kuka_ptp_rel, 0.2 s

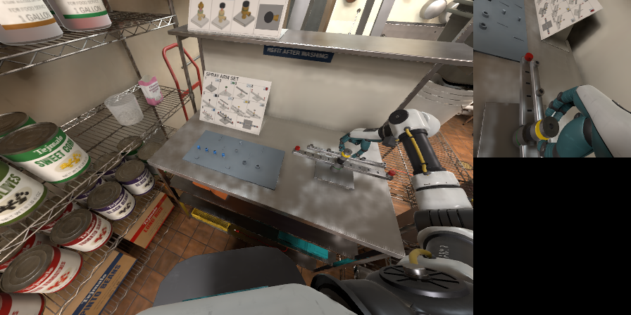R joints 24 60 77 78 -78 -38, 469 -554 1027, -1 -1 -100, 89 46 -1, 37, tips 15 21 125, 24 73 126, 6 73 126, -10 40 66, -21 39 60. Torso joints 425. Base. Camera 70 -17 1525, 65 -8 -75, -13 -99 0

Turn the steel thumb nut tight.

PTP_REL {A1 10.49, A2 -4.82, A3 -10.77, A4 -2.22, A5 -11.44, A6 -17.35}
GRIP(36.7)
